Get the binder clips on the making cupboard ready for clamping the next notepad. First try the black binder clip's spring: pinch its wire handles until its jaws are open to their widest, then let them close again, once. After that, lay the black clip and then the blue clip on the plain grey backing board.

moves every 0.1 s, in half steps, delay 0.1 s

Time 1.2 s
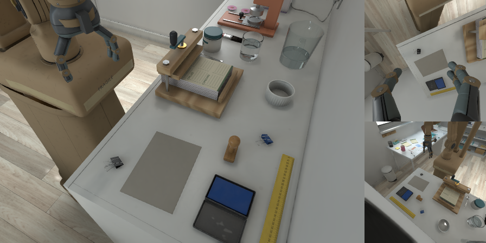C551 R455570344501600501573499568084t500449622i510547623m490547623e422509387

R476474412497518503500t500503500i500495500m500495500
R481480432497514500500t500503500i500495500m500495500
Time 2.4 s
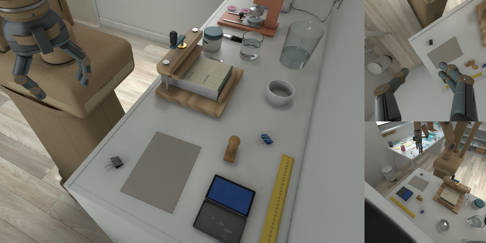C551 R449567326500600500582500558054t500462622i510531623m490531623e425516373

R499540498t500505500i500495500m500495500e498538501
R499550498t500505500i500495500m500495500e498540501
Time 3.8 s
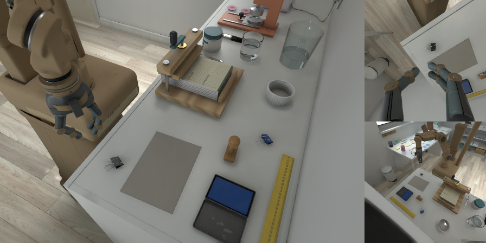C551 R449600326500600500582500558014t500483622i510511623m490511623e425547374

R500540500t500505500e498540501
R502540499t500505500e500540500
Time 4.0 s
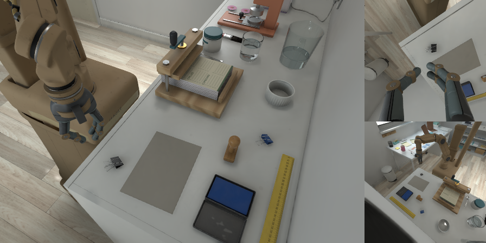C551 R449604327500600500582500558009t500486622i510509623m490509623e425551374

R500540497t500501500i500499500m500499500e500540500
R500540497t500504499i500497499m500497499e500540500
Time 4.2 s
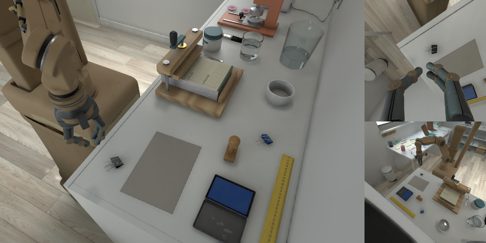C551 R449609326500600500582500558005t500488622i510508623m490508623e425555374

R500538500t500507497i500494498m500494498e500540500
R500540500t500502500i500501500m500501500e500540500
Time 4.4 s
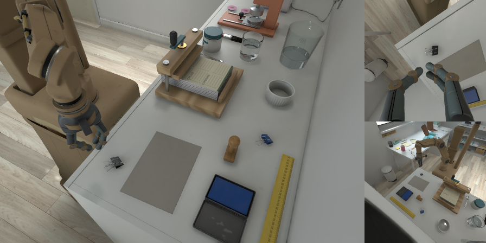C551 R449613326500600500582500558003t500490622i510507623m490507623e425560374

R500540497e500540500
R500538497e500540500
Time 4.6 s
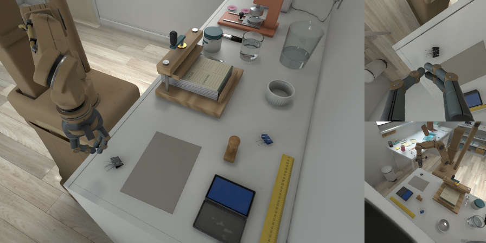C551 R449618327500600500582500558000t500492621i510506622m490506622e425564374

R502532499e500540500
R502522499e500536500
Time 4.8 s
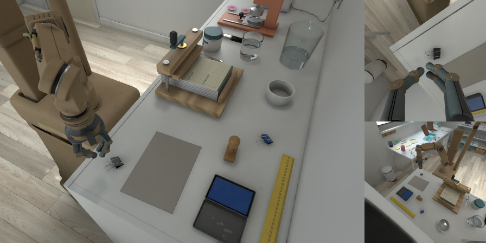C551 R449622326500600500582500558002t500491622i510508623m490508623e425569373

R502512499e500520500
hold
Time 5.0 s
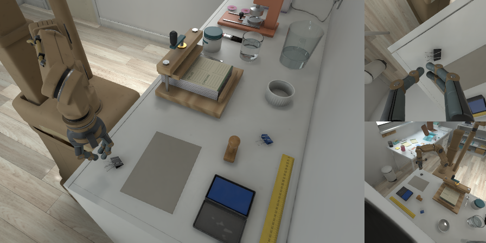C551 R449624326500600500582500558003t500491622i510508623m490508623e425573373

hold
hold
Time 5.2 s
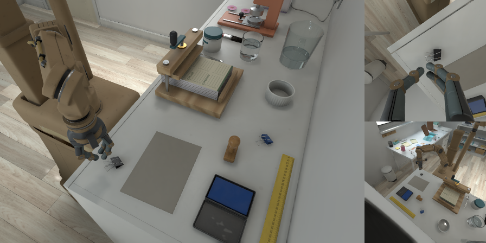C551 R450624326500600500582500558003t500491622i510508623m490508623e425574373

hold
R500518500
R500534503500498500500
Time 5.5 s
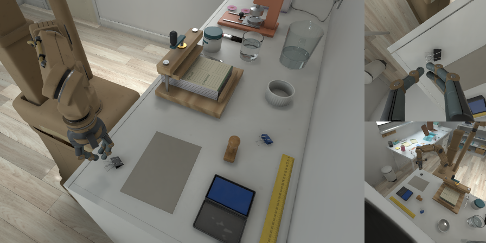C551 R450624326500600500582500558003t500491622i510508623m490508623e426574373

R500536503
R501534502502498499500
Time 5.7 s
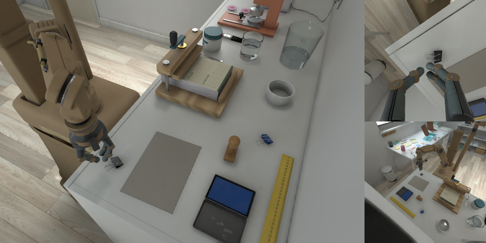C551 R449627327500600500581500558003t500491622i510508623m490508623e425573374

R501530502
R500524500
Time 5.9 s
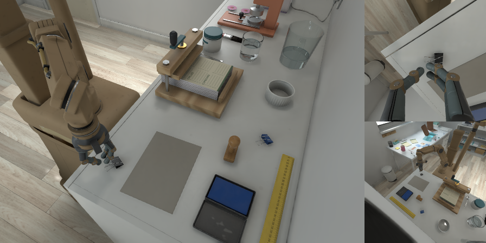C551 R450631327500600500581500559003t500491622i510508623m490508623e425573374

R500518497
R500514497
